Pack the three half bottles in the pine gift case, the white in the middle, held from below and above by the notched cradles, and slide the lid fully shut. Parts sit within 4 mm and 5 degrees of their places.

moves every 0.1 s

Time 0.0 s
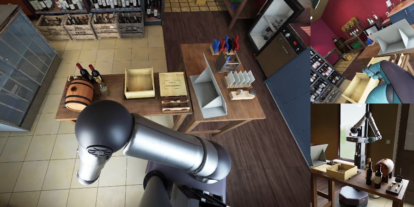C564 R446645301464528589593501537096t515488623i521606624m504606625r487607622l472604602e477559266

R501499500
B500502500
B501507500
R501500500 B503514500
B505521500
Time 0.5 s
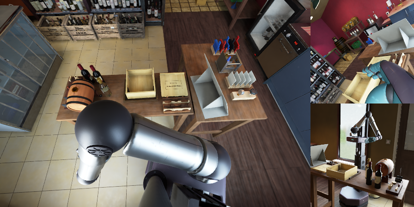C564 R445645301464528589593501537096t515488623i521606624m504606625r487607622l472604602e477559266

B506528500
B507534500
B509539500
B510545500
B511550500
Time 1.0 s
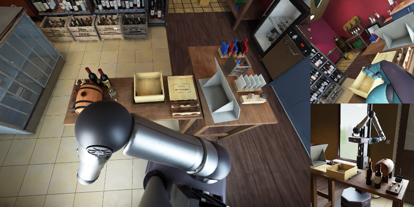C564 R445645301464528589593501537096t515488623i521606624m504606625r487607622l472604602e479559265

B511554500
B512557500
B513559500
B513561500
B513563500
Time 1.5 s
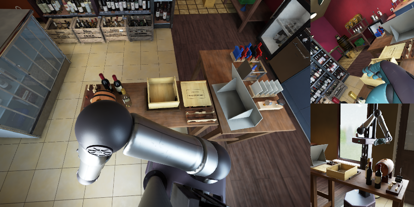C564 R445645301464528589593501537096t515488623i521606624m504606625r487607622l472604602e480559264

B513563500
B514563501
B514561501
B513559500
B512556499
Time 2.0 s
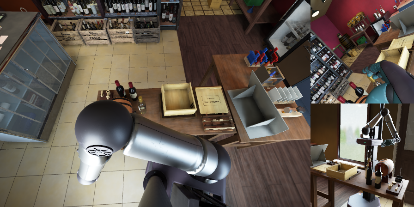C564 R446645301464528589593501537096t515488623i521606624m504606625r487607622l472604602e480559264

B511553500
B510549500
B509544500
B509539500
B508533500
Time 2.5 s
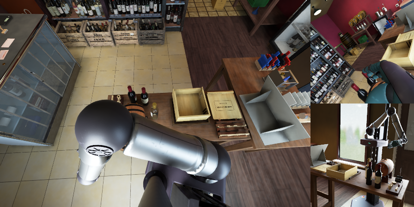C564 R446645301464528589593501537096t515488623i521606624m504606625r487607622l472604602e479559265

B506526500
B504519500
B502513500
hold
hold
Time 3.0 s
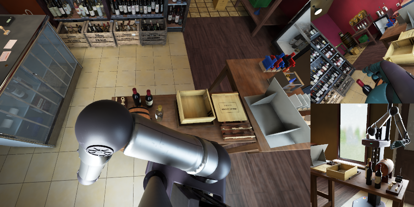C564 R446645301464528589593501537096t515488623i521606624m504606625r487607622l472604602e478558266

hold
hold
hold
hold
hold
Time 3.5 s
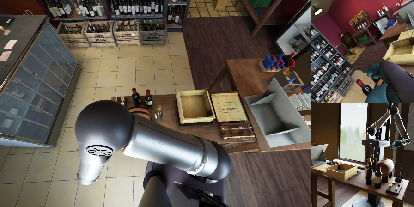C564 R446645301464528589593501537096t515488623i521606624m504606625r487607622l472604602e477559266

Ri501500500m501500500r500484501l500495502
Ri502500500r500456492l502471507
Rm502500500r502437465l506442492
Ri502500500r503450448l507440464
Rr503476456l505464455
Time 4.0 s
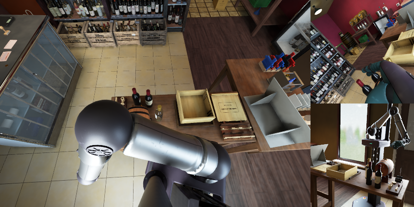C564 R446645301464528589593501537096t515488623i523605624m506606625r490540581l479540585e477559266

Rr501496478l501492466
Rl500501488
R502499500t500503501i500496501m500496500r500501496l501501494
R507499506500502502500t500512501i500485501m500488500
R515499514500504503500m500488500l500500497
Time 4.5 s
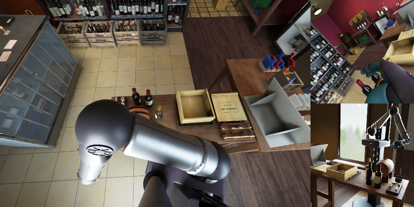C564 R446645302465528589593501536088t515495625i524596626m506599625r490540567l479539560e477559266

R527499528501507506500t500513500i500489500m500488500r500500499
R538499540501510509500t500511500i500490500m500488500
R550499553501513512500t500513500i500488500m500488500
R558499561501516514500t500514500i500489500m500488500
R567499564501518516500t500512500i500489500m500488500
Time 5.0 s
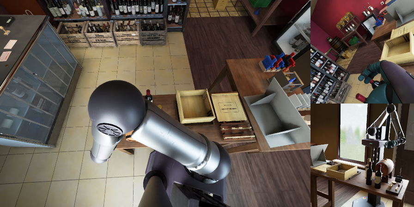C564 R463645320476522594597514522051t515514624i524579626m506581625r490540566l479539560e483554274

R573500563502520517500t500510500i500488500m500488500
R579502557502522518500t500509500i500487500m500488500
R583504550502523519500t500509500i500494500m500489500
R586505543501524519500t500509500i500495500m500495500
R588506538501524520500t500503500m500496500
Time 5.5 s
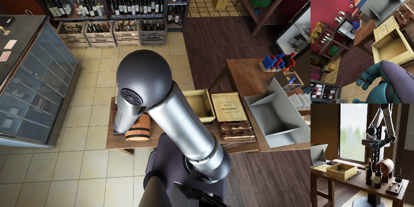C564 R495646341500517599592538494024t515527624i524566626m506566625r490540566l479539560e495548285

R591508531502526521500t500504500
R593511524503528522500t500504499i500496499m500496499r500500499
R594513516504529523500t500502500i500499500m500499500
R594514510505530524500
R592516502506531525500
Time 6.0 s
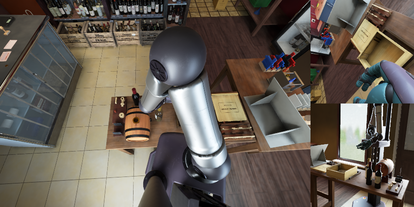C565 R532651350531516594569564466019t515530624i524563626m506563625r490540566l479539560e509543292

R590518495507533525500
R585519489508534525500
R581520485509534525500
R575520482510534525500
R570521479511534525500
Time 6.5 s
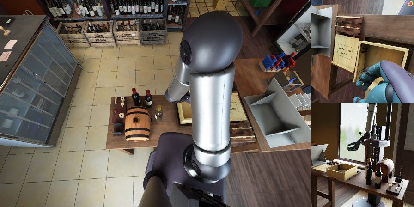C565 R565659345564523574523585453019t515529624i524563626m506564625r490540566l479539560e524540297

R564521477512534525500
R559521476512534524500
R555521475513534524500
R552521475514534523500
R549520476515534523500r500500501
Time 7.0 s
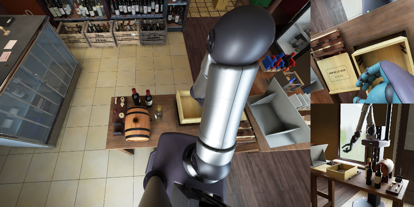C565 R588668335582536544475592470019t515529624i524563626m506564625r490540566l479539560e537540300

R545520476515534522500
R543519477515534522500
R541519478516534522500e533507508
R541517480517534522500e534508508
R540516480517534522500
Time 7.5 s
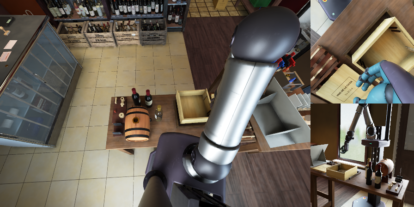C565 R605676326582555515443582509019t515529624i524563626m506564625r490540566l479539560e549542303

R540515481517534521500
R540515482518533521500
R540514481518533522500
R541513480519532522500e557513490
R542511479519532522500
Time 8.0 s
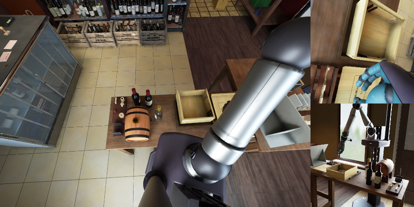C565 R619683318565576497437556554019t515529624i524563626m506564625r490540566l479539560e568546303

R542511478520532522500
R542510476520531523500
R542508473520530524500
R541507470521529525500
R541506466521528525500
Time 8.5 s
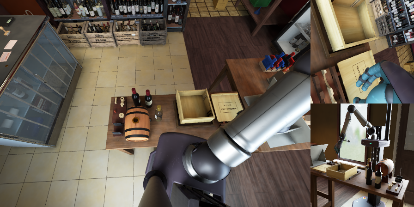C565 R635687309536593499455518587019t515529624i524563626m506564625r490540566l479539560e591554296

R539506462522527526500
R537504458523525526500
R532503457522522525500
R526502459520519522500
R520502466516515518500
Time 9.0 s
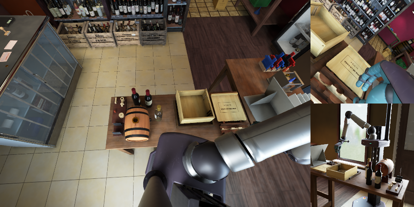C564 R647689294506598520485481597019t515529624i524563626m506564625r490540566l479539560e612567281

R514501474513511514500
R508500484508507509500
R503500492
hold
hold
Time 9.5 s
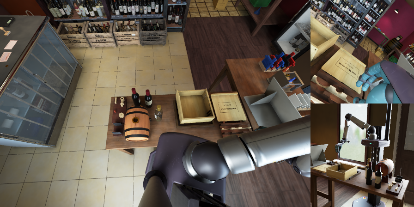C564 R649690289497596529496471596019t515529624i524563626m506564625r490540566l479539560e618573273

hold
hold
hold
R498499499
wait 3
R502505504498500499500
R505513510494500499500
R510524518490500499500
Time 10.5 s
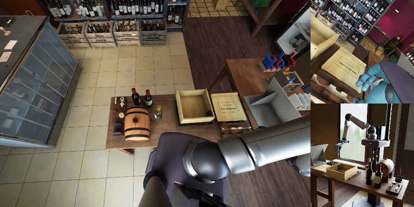C564 R650691290498596527495473596019t515529624i524563626m506564625r490540566l479539560e618574274

R514534525486500499500
R517542529483500498500
R518546530482500498500
R515547526485500498500
R511545519489500498500
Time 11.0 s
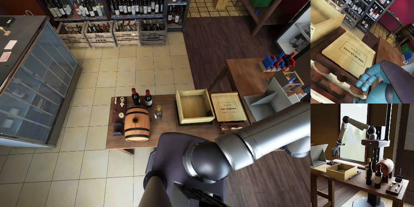C564 R657707300499600507495493600019t515529624i524563626m506564625r490540566l479539560e618584287

R506538511493500498500
R502529505
R500517502
hold
R499503500
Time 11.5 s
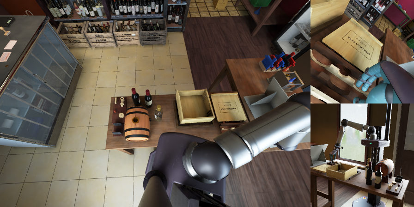C564 R659718302500600500495500600019t515529624i524563626m506564625r490540566l479539560e619592290

hold
R499500499
hold
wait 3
R498498499
hold
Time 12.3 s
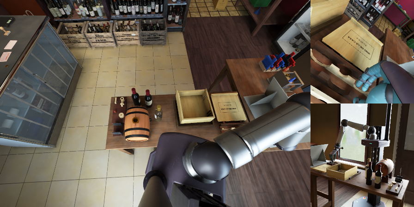C564 R659719302501600500495500600019t515529624i524563626m506564625r490540566l479539560e619593290

hold
R499499499
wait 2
R499508498500501501500e504506495
R500516498
R500522498
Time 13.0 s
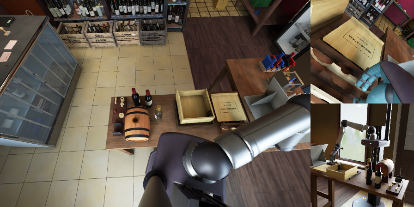C564 R659722302500600500495500600019t515529624i524563626m506564625r490540566l479539560e620594289

R500522499
R499516499
hold
hold
Rt500505500i500494500m500495500
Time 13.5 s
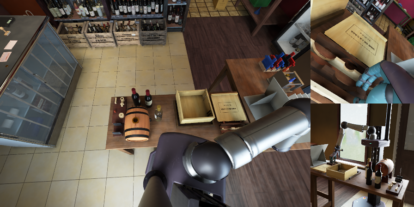C564 R659727302500600500496500600019t515529624i524563626m506564625r490540566l479539560e622599289

hold
Rt500505500i500493500m500495500
Rt500505500i500493500m500494500
Rt500501500i500498500m500495500
Ri499497499m500499500
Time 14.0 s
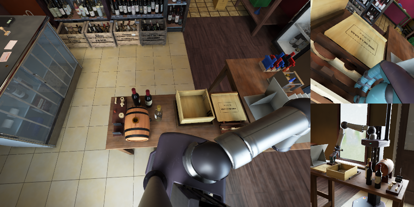C564 R659727302500600500496500600009t515533625i524557627m506557626r490540566l479539560e622599289

Rt500507498i499495498m500498498r500500499l500500499
Rt501512496i499494497m500497497r500500497l501500497
R499499499t501513496i499493498m500496498
Rm500496498r500500497
Rt501511497i498493498r500500497l501500497
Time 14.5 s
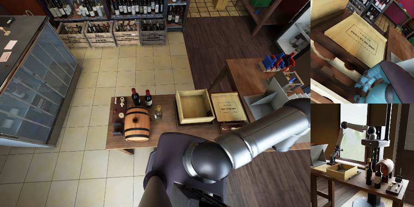C564 R659727302500600500496500600007t515535624i525557626m506557625r490540563l479539557e622599289

Rt501510497i498492497
Rr500500497
Rr500500497l500500498
hold
R499498499r499501497l500500498
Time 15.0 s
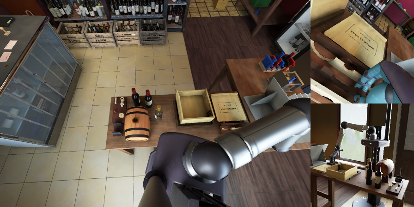C564 R659727302500600500496500600007t515535624i524556626m506557625r491540559l479539553e622599289

R499492499
R499484499
R499473499r500501499l500501499
R498462499
R499449500
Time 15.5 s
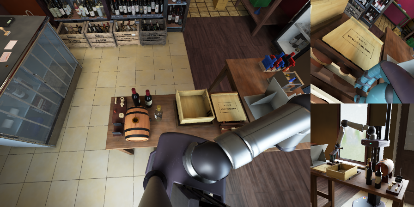C564 R659718302500600500496500600007t515535624i524556626m506557625r490541557l479540552e620594289

R497440501i498493498r500501499l500501499
R491439503502499501500
R482445506505499501500
R469458511509499501500r499502499l500501500
R457470516513499501500
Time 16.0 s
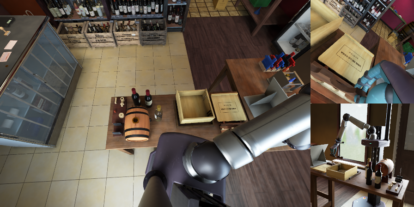C564 R653698305499600506495494600007t515535624i524556626m506557625r490543556l478541551e613576290

R446482521514498501500
R439489524514498501500
R435494527510499500500e489483499
R433497529
R432498530
